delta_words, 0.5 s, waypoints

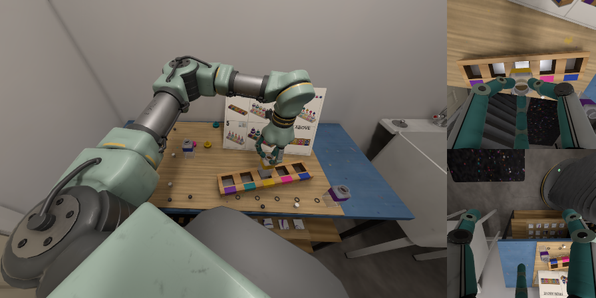R 519 281 -43, 0 100 0, -84 0 54, 142, tips 0 -82 147, 71 41 147, -71 41 147. L 162 403 338, 0 100 0, 79 0 61, 25, tips 0 20 146, 18 -10 146, -18 -10 146. Base. Head 32 47. Camera 559, 0 73 68, 100 0 0

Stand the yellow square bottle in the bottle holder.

R right 0 L right 3 down 9 near 1 tipnear 1 ccw 1 tipright 1 close 15t500494497i493504497m508505496 B500500500
